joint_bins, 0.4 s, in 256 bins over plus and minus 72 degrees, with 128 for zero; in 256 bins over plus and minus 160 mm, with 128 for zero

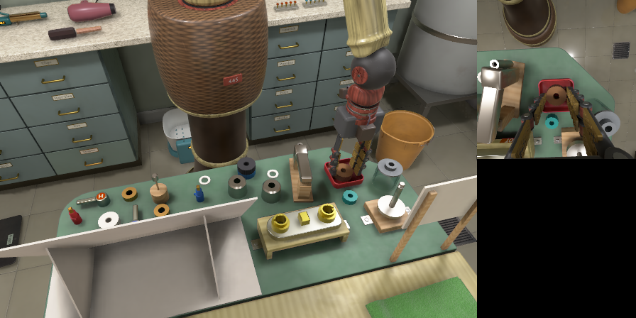R joints -14 38 36 81 0 25 25, 598 141 39, 0 0 -100, 19 98 0, 47. Torso joints 402. Base. Camera 1041 -315 682, -65 25 -72, 39 92 -3

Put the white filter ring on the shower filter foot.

128 127 128 129 128 129 128 91 128 128 128 128
